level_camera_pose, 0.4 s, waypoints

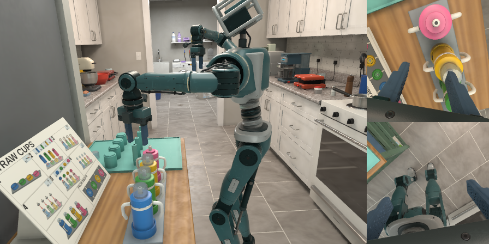R 79 151 1527, 0 100 0, 39 0 92, 110. L -172 323 828, 2 100 4, 87 0 -49, 54. Base. Camera 522, -1 30 95, 100 3 0
R520538632500600500539500592110 L457581457502600504587500451054 B500500500

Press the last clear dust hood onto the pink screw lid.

L440588476500599511600501494054
